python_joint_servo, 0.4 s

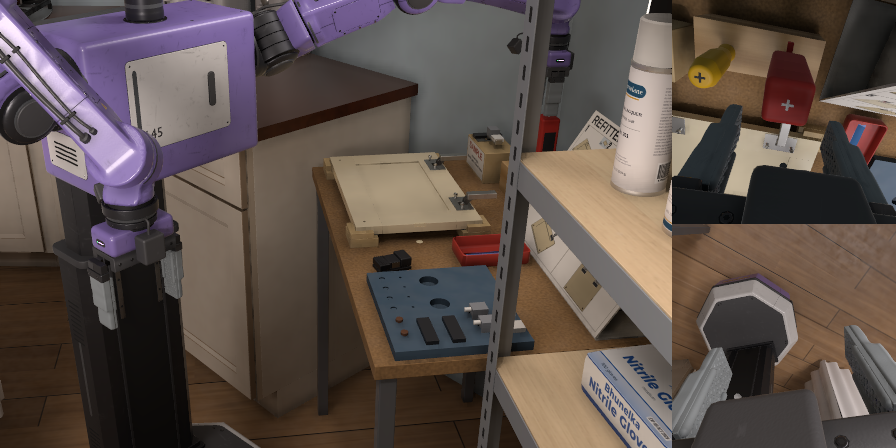R joints 166 28 5 140 118 44 -149, 341 -249 981, 0 0 -100, -1 -100 0, 94. L joints 128 44 -49 44 46 -90 13, 379 758 1032, -1 -1 -100, 78 -62 0, 66. Torso joints 784. Base. Camera 1145 -757 1548, -60 67 -44, 74 67 1
right.servo_j([2.895, 0.496, 0.085, 2.449, 2.054, 0.773, -2.606])
right.gripper.move(0.094)
left.servo_j([2.226, 0.769, -0.856, 0.762, 0.801, -1.572, 0.224])
left.gripper.move(0.066)
torso.move(0.784)
base.move(0.000, 0.000, 0.000)

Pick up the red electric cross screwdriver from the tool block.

right.servo_j([2.893, 0.494, 0.087, 2.448, 2.054, 0.774, -2.604])
left.servo_j([2.162, 0.820, -0.806, 0.649, 0.816, -1.617, 0.261])
